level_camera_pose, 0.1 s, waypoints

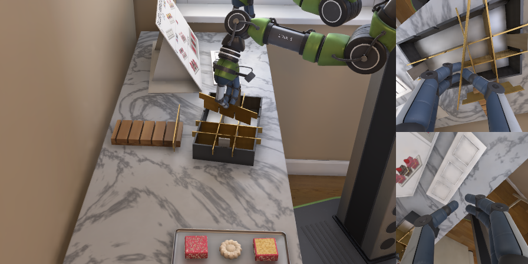R 156 704 1593, 0 100 0, 74 0 67, 12, tips 0 -15 145, 12 14 146, -12 14 146. L 86 757 1172, 5 100 7, -57 9 -82, 0, tips 0 7 144, 12 -7 146, -12 -7 146. Base. Camera 1725, 0 59 80, 100 0 0
R539676648500600500574500567012t500500500i500500500m500500500 L522689543505600507443509418000t500500500i500500500m500500500 B500500500

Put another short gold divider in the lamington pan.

R539676648501600500574499567011i500498500m500498500 L525691550503599511476511404000t500474484i500523487m500524486 B501500500
